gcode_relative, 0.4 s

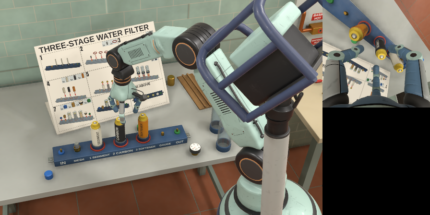R 490 -201 177, 0 0 -100, 73 69 0, 65, tips 0 -41 147, 35 20 147, -35 20 146. Base. Camera -3 930 1266, 22 -72 -65, -95 -30 1

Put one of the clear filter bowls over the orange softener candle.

G91 G1 X-76.9 Y-52.7 Z17.5 A0.3 B-0.4 C11.6 S69.2
